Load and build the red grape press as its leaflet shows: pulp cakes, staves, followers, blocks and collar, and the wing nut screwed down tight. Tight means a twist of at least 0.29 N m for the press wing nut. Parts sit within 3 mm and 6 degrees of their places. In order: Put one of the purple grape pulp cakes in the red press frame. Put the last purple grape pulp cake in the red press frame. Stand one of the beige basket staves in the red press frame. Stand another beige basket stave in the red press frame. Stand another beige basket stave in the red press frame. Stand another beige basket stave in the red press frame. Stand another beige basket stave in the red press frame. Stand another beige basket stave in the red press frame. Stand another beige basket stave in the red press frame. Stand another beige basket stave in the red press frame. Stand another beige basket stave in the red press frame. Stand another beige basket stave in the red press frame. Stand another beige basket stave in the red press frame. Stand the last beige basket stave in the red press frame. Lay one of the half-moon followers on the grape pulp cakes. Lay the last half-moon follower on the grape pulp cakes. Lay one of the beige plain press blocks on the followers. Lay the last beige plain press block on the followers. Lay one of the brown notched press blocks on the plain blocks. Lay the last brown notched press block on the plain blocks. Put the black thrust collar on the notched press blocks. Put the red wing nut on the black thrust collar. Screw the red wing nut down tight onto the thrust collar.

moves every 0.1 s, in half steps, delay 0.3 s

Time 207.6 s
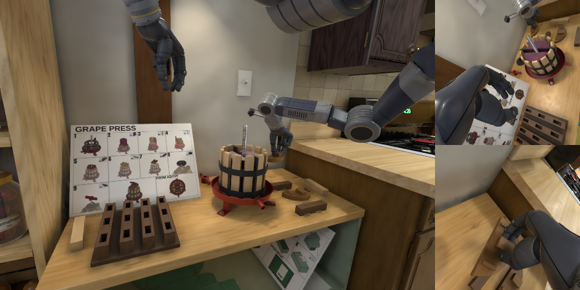C514 R565553465500600500568499573018t515532624i523565625m506565625r491541557l479541552e617516412 L473494378500600500462500408022t515472625i524435625m507435626r490460566l478461560e466455279

R476450465500462500500e505492509
R476456465500464500500
R476464465500462500500
R478472464500462500500
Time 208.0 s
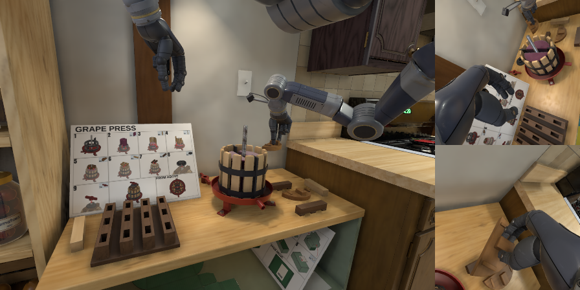C514 R560539457500600500545500589018t514532625i523565625m506565625r490542556l478542551e619514414 L473494378500600500462500408022t515472625i524435625m507435626r490460566l478461560e466455279

R478480464498462501500
R477488462498462501500
R477494462500462500500
R478496464500462500500e511500501
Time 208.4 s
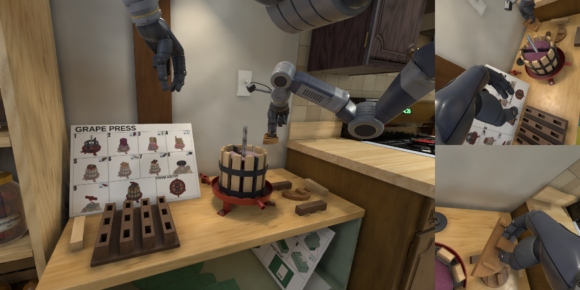C514 R554532449500600500518500598018t514532625i523565625m506565625r490543556l478542551e620514415 L473494378500600500462500408022t515472625i524435625m507435626r490460566l478461560e466455279

R476498465498462501500e513498503
R476498465500464503500
R468504461500464500500
R458508459500468500500
